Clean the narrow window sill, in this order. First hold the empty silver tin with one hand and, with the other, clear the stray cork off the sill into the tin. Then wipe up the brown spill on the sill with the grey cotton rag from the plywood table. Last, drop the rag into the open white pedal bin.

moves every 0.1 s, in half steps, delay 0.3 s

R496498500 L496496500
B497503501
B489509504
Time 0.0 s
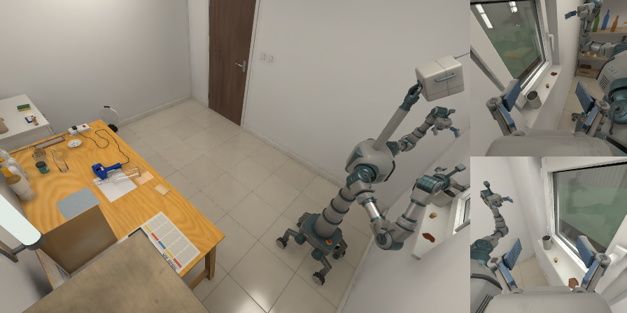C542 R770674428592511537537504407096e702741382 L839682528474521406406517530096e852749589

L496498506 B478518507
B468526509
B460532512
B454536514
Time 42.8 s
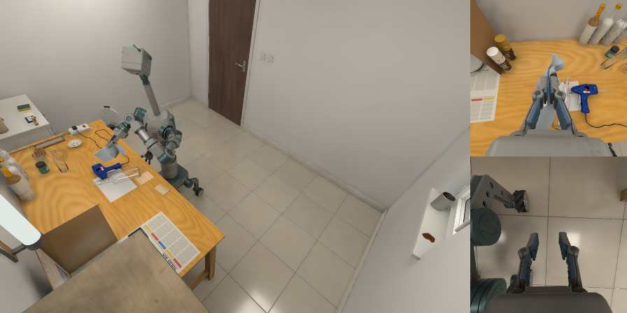C542 R290962686474591466420500560038e342847728 L320747520442561446432500573003e405763520

B506559538
B506563541
B506567543
B506569544
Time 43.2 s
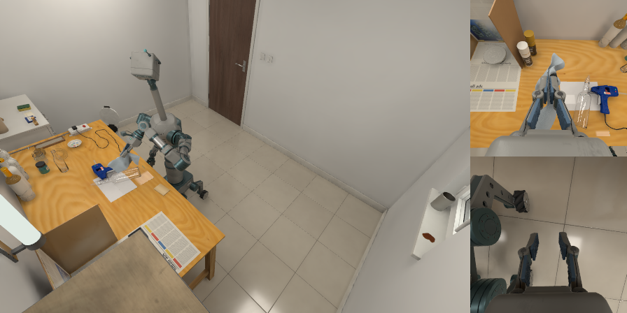C542 R303962662478591464415500552038e350847710 L350747500448561441425500566003e433763510

B507571545
B507572546
B507573547
B507573547
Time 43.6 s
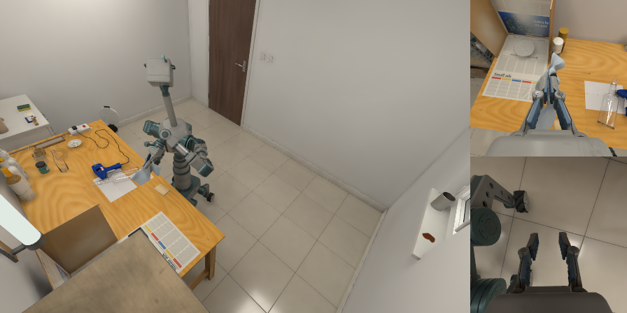C542 R324962635483591461409500540038e364847689 L391747480456561434417500556003e472763501

B507572546
B506571546
B506570545
B507568543
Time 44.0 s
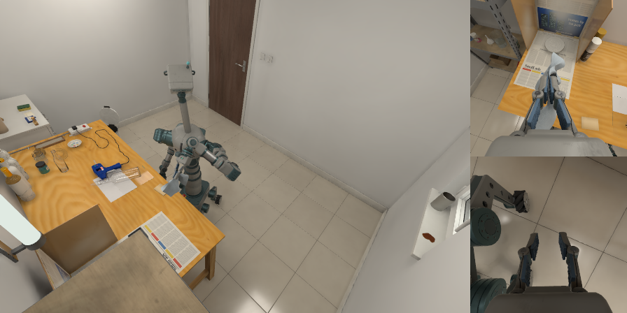C542 R350962608488591459404500527038e381847667 L439747464466561429410500543003e515763496

B507565542
B506562540
B506559537
B505554534
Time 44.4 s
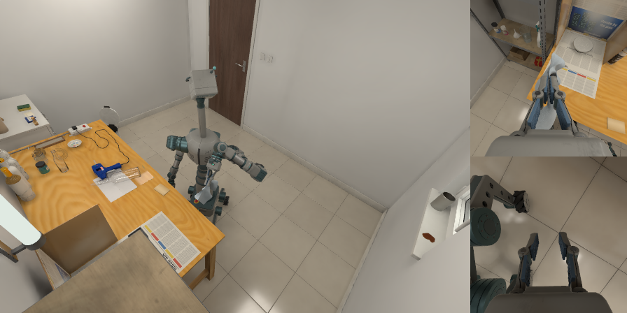C542 R378962586494591458401499514038e401847649 L486747456475561425405500531003e557762497

B505549532
B505544529
B504539525
B504534521
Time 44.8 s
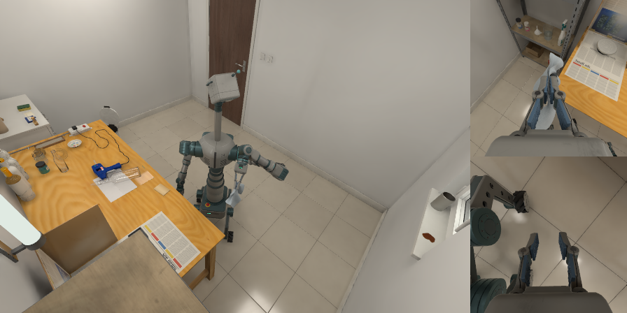C542 R404962571498591458400499503038e420847636 L526747454484561423402500520003e592762503

B503528518
B503522515
B502515510
B501509506
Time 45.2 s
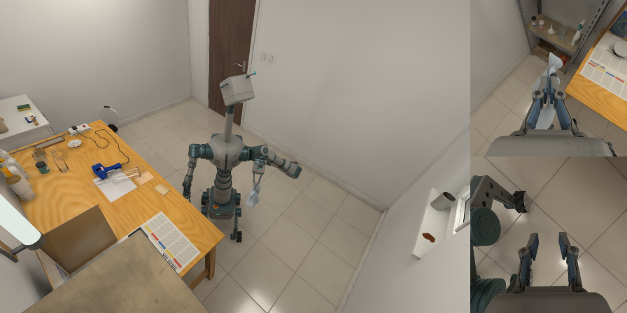C542 R421962563501591458400499496038e434847628 L551747455490561422401500513003e615762509

B501503502
B503503503
B508506506
B513510510
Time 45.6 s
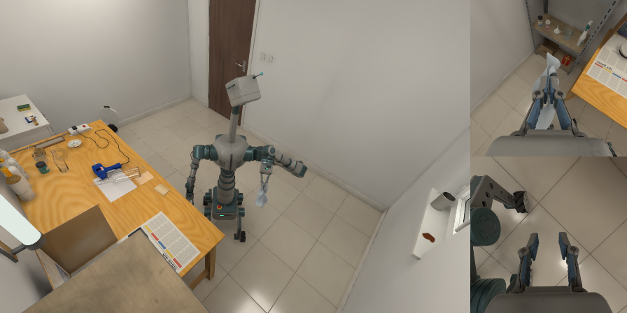C542 R428962560502591458400499493038e439847625 L560747456492561421401500510003e624762512

B519514514
B523518518
B528522523
B532525526
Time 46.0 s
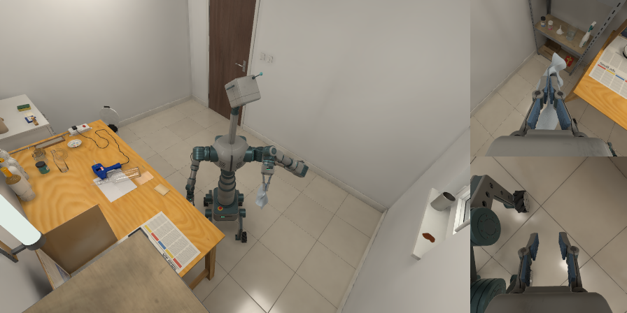C542 R431962555504591458400500490038e441847621 L565747453494561421400500508003e629762512

B537528529
B540530532
B544533535
B547536538
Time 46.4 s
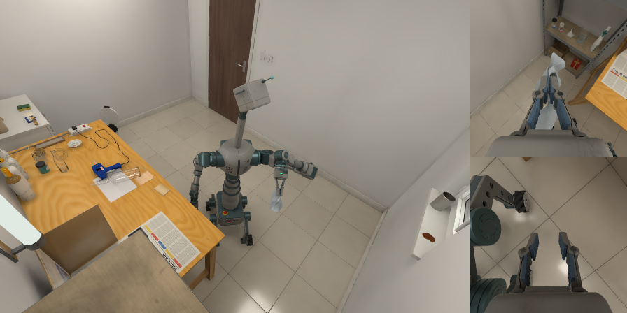C542 R444962537507591458401500483038e450847605 L586747445500561421400500501003e644763509

B549539541
B552541543
B554543544
B556545545
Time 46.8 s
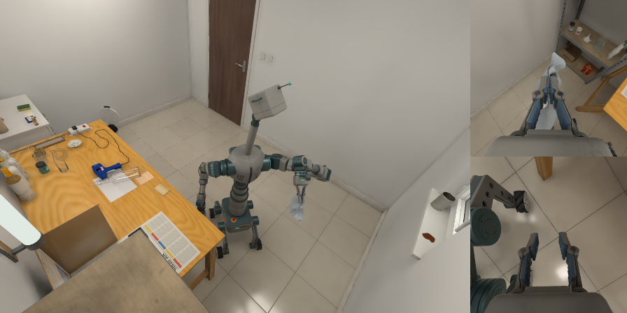C542 R466962512511591459404500473038e463847581 L616747436508561421401500490003e666763506

B556545546
B557545547
B557545547
B557545546
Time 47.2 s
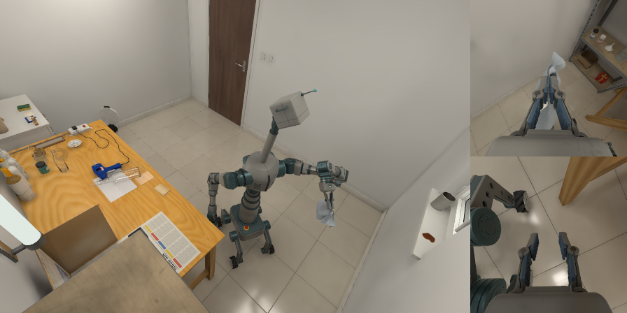C542 R497962485517591461408500460038e484847554 L656747430519561423403500477003e696763506

B557545546
B556544545
B554543544
B552542542
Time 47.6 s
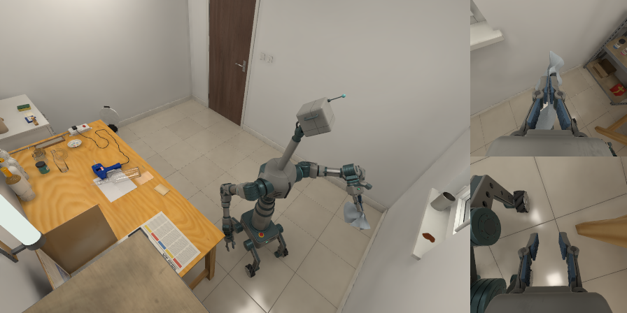C542 R533962461522591464415500447038e510847528 L698747430529561427407500463003e726763510

B549539540
B547537538
B543534535
B540531533
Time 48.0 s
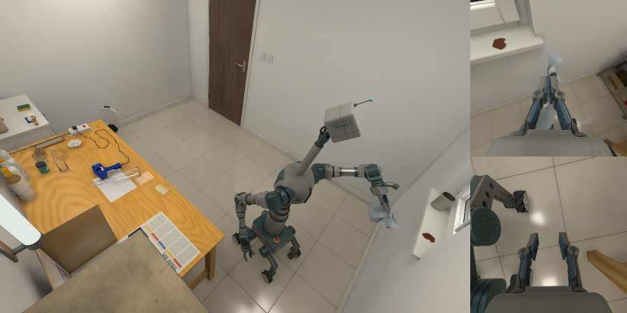C542 R569962444527591467423500437038e538847506 L737747435539561431413500451003e755763518

B536528530
B532525526
B528521522
B523517519
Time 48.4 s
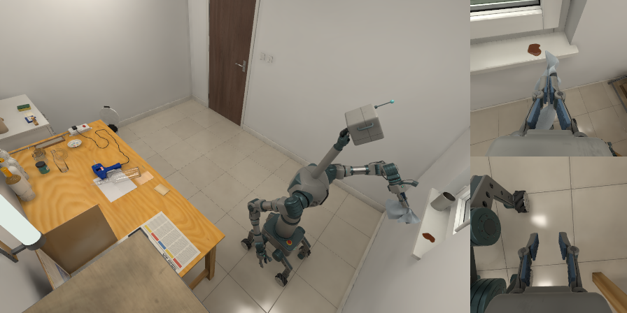C542 R599962434530591470430499429038e563847492 L768747443546561435418500442003e777763527

B518514515
R498500500500500498500 B514510511
B509506507
hold
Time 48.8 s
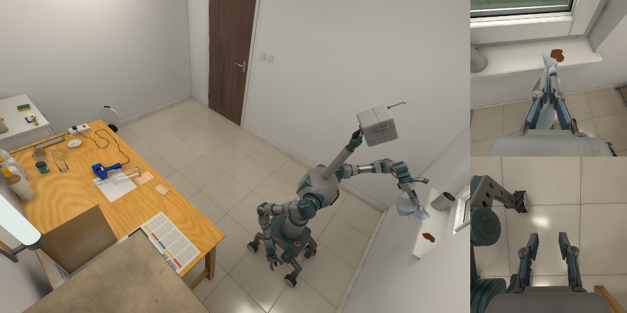C542 R618962429531591472434499425038e580847484 L786748449550561439422500437003e791762534

hold
hold
hold
hold
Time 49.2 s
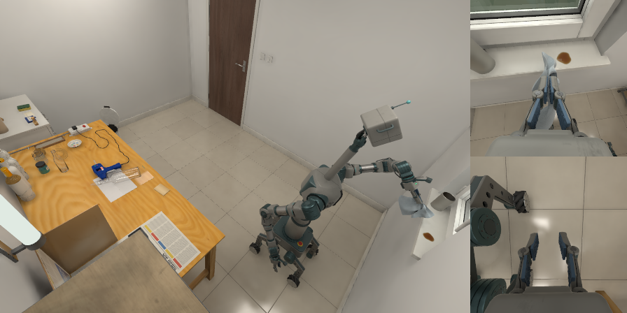C542 R623962428532591473436500423038e585847481 L791747450551561439423500436003e795762537

hold
hold
hold
hold
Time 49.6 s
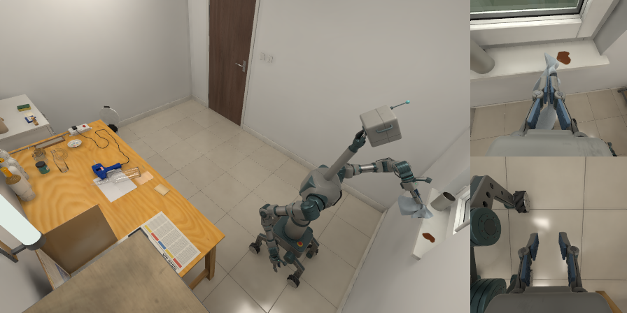C542 R623962428533591473436500423038e585847482 L790747450551561439423500436003e795762537

hold
hold
hold
hold
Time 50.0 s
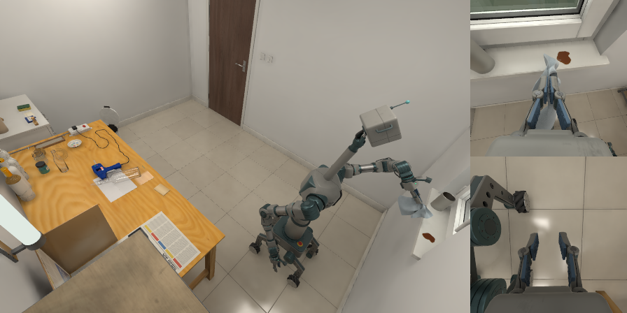C542 R623962428533591473436500423038e585847482 L790747450551561439423500436003e795763537

hold
hold
hold
hold
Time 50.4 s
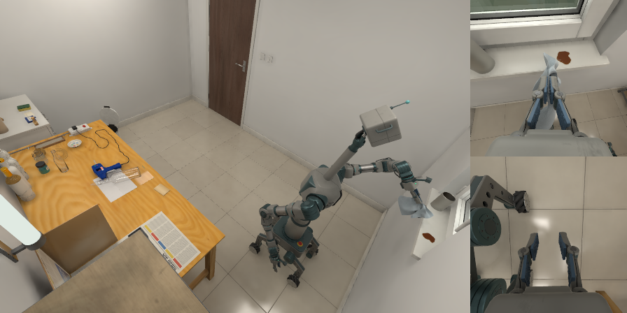C542 R623962428533590473436500423038e585847482 L790747450551561439423500436003e795763537

L505500488
L512506471
L524514443502502502500
L535520422502502502500
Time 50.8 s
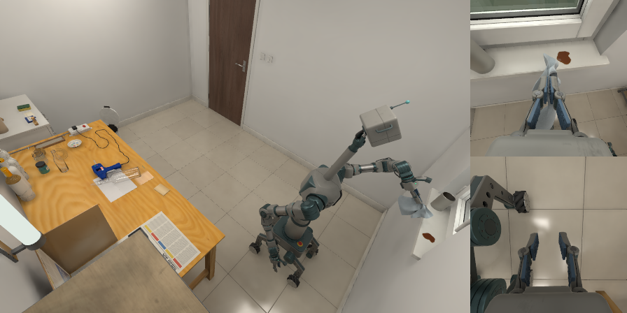C542 R623962428533590473436500423038e585847482 L790747450551561439423500436003e795763537

L542528413502500502500
L542534415502500502500
L539542428
L534550446
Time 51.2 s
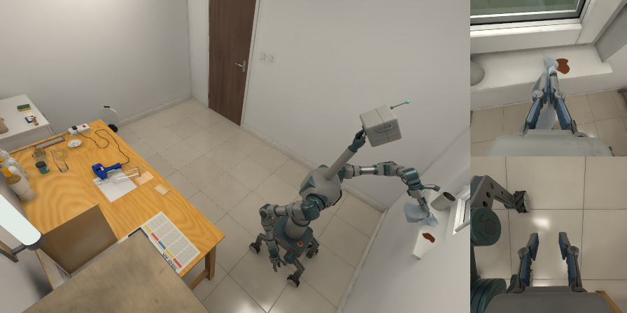C542 R623962428533591473436500423038e585847482 L797751437549563440423500436003e795764529

L531560462498502498500
L528562474
L521556483
L511546491
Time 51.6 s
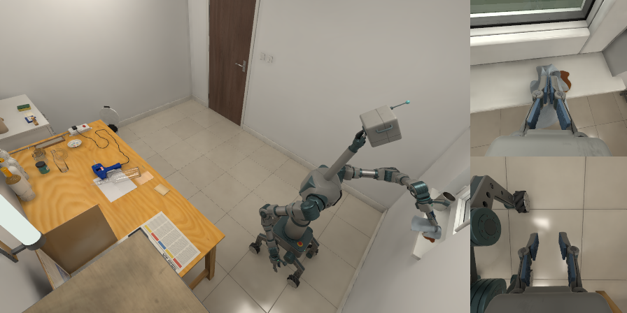C542 R623962428533591473436500423038e585847482 L806762422548565441423500436003e795769520

L497532488
L483520483
L475510476
L472510470502500502500
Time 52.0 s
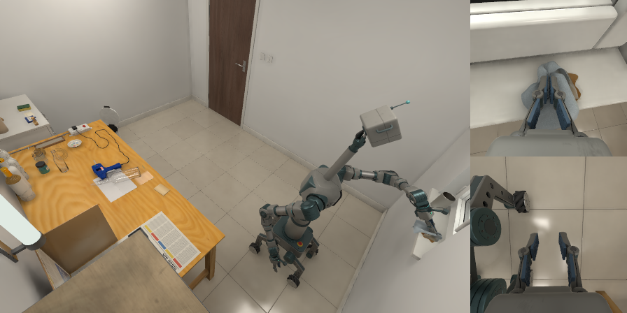C542 R623962428533590473436500423038e585847482 L810774418549564440422500437003e796776520

L472510466
L470510464
L468510464
L470510464
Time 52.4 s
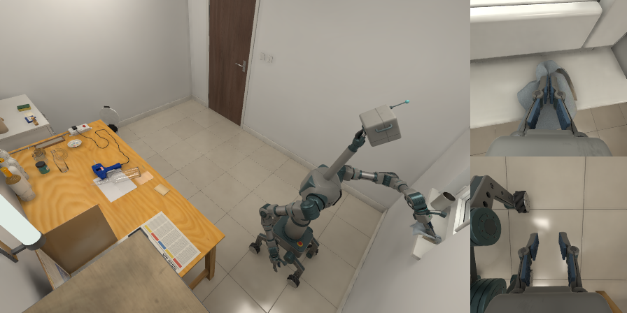C542 R623962428533590472436500423038e585847482 L805775413549563440423500437003e795777515

L470510464
L474510466
L493510480
L514510497
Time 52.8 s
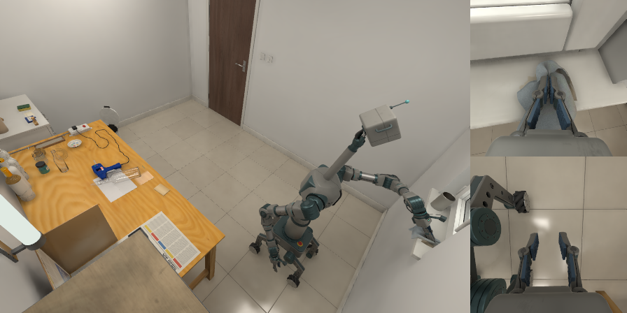C542 R623962428533590473436500423038e585847482 L800775406549563440423500436003e792775508

L527510514
L532510526e512500531
L534510532e512502531
L534508536
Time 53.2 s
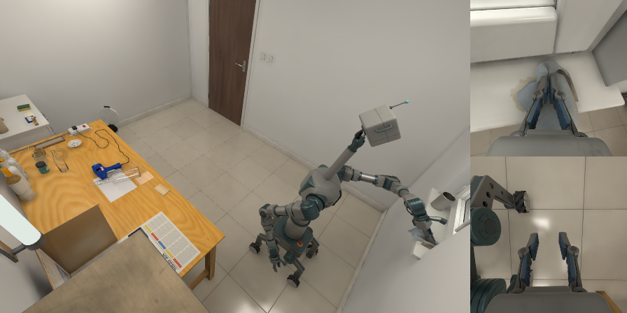C542 R623962428533590473436500423038e585847482 L799775404548563440422500437003e791775505

L534508536
L532508536
L530508536
L526508536
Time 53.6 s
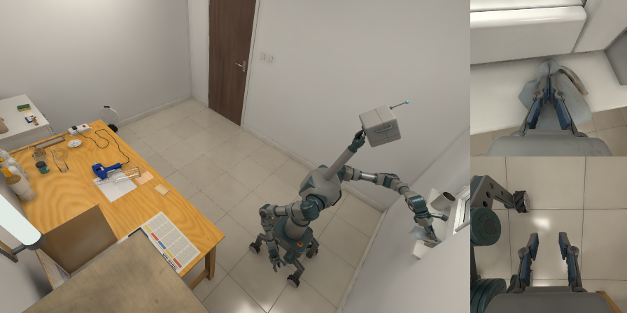C542 R623962428533590473436500423038e585847482 L805775410549563440422500437003e794776512

L508508531
L487508521
L474508502
L471508482
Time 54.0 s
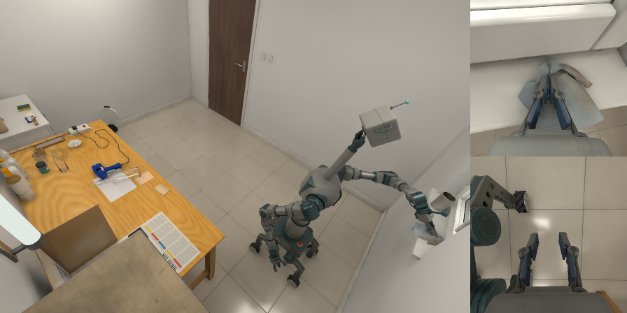C542 R623962428533590473436500423038e585847482 L810775416549563439422500437003e796777518

L470508470
L470508468
L470508466
L470508466
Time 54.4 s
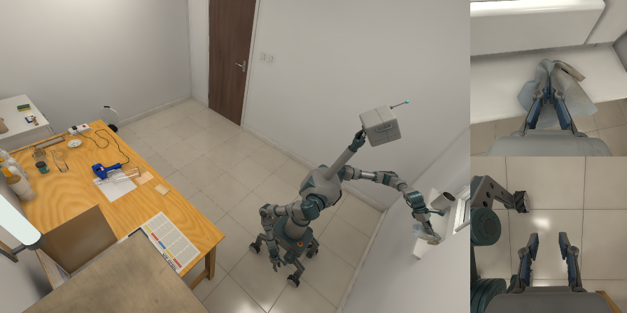C542 R623962428533590473436500423038e585847482 L805775416549563440423500437003e795777518

L470508466
L472508466
L486508469
L502508474
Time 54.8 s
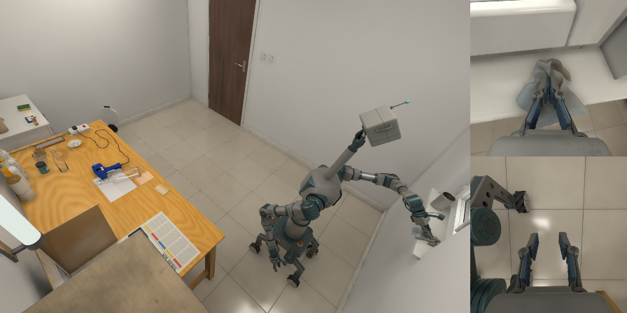C542 R623962428533590473436500423038e585847482 L799775409549563440423500437003e793775511

L514508493
L525508514
L532508528
L534508534
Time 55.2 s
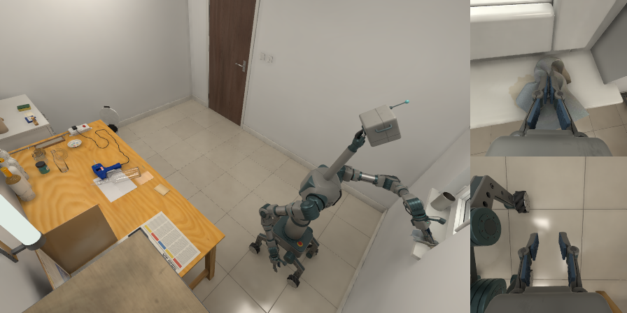C542 R623962428533590473436500423038e585847482 L797775403549564440423500437003e791774505

L534508536
L532508536
L530508534
L532508534
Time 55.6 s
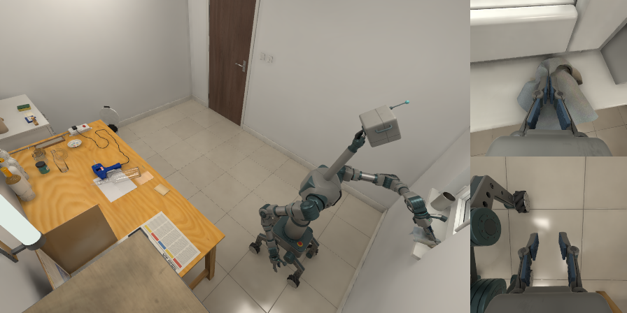C542 R623962428533590473436500423038e585847482 L802775408549563440422500437003e793776510

L532508534
L532508536
L532508536
L532508534
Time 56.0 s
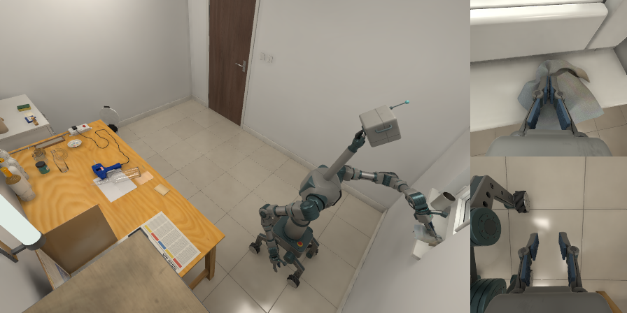C542 R623962428533590473436500423038e585847482 L808775415549563440422500437003e795777517

L530508532
L524508528
L515508517
hold
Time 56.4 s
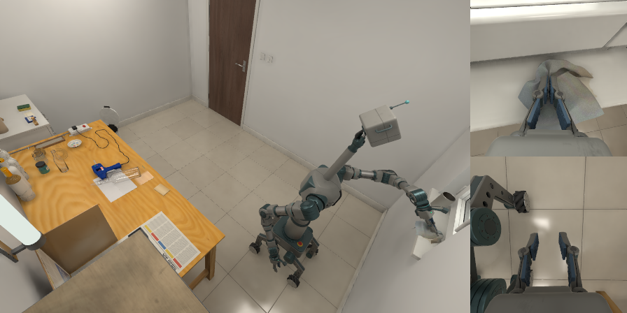C542 R623962428533590473436500423038e585847482 L814775422548563440422500437003e797778523

hold
hold
L499496510
L493482516e499484508
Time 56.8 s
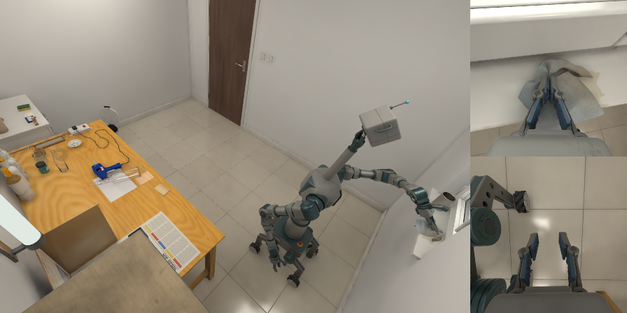C542 R623962428533590473436500423038e585847482 L816775424548563440422499437003e797779526

L478458525
L464438534
L451442547
L440460556500500498500
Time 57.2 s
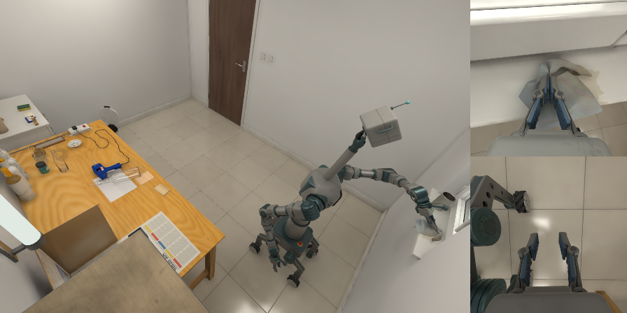C542 R623962428533591473436500423038e585847482 L815773426548564440422500437003e797778527

L431478568498498498500
L427490573
L429496572
L436498566500500500500
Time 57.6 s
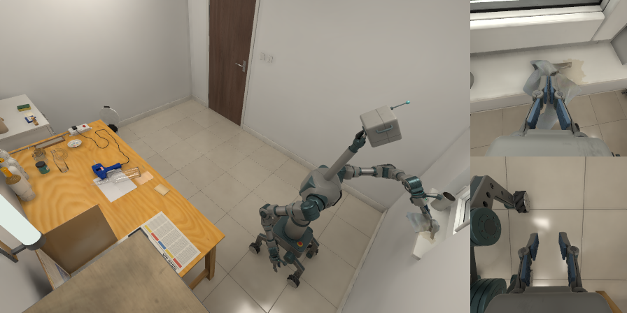C542 R623962428533590473436500423038e585847482 L804762436549563440423500437003e797772532

L453498549
L470498530500500500500
L485498513
L494498504
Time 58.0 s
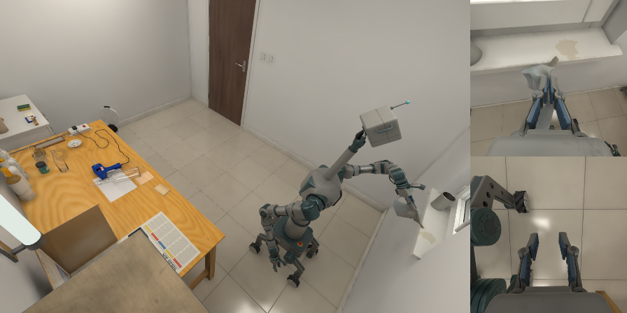C542 R623962428533590473436500423038e585847482 L789762451550561439423500436003e797771541

hold
hold
hold
hold
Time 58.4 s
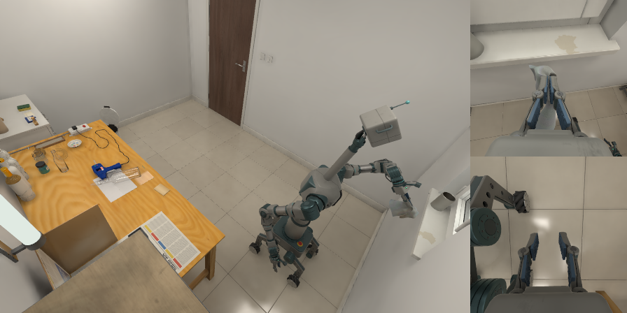C542 R623962428533590473436500423038e585847482 L787762453550561439423500436003e797771543

hold
hold
hold
hold
